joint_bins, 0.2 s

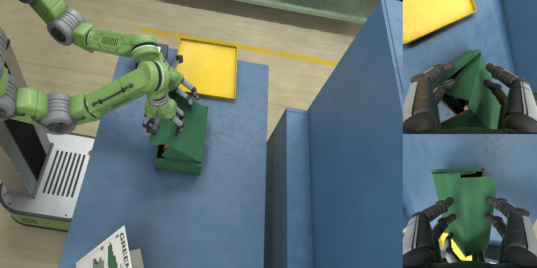R joints -16 -4 46 85 109 157 -55, 510 -92 984, 20 0 -98, -98 -2 -20, 59, tips 18 -37 146, 18 37 147, -18 38 147, -18 -37 146. L joints -20 -24 56 79 145 89 -35, 558 61 941, 60 -6 -80, 69 -46 56, 58, tips 19 37 147, 18 -37 146, -18 -36 146, -18 37 147. Torso joints 757. Base. Camera 553 -748 2064, 6 52 -85, 98 11 13

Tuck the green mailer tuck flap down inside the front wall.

127 136 93 153 155 93 157 120 128 128 128 128 128 128 128 128 128 128 128 128 128 128 128 128 128 128 128 117 128 128 128 128 128 128 128 128 128 128 128 128 128 128 128 128
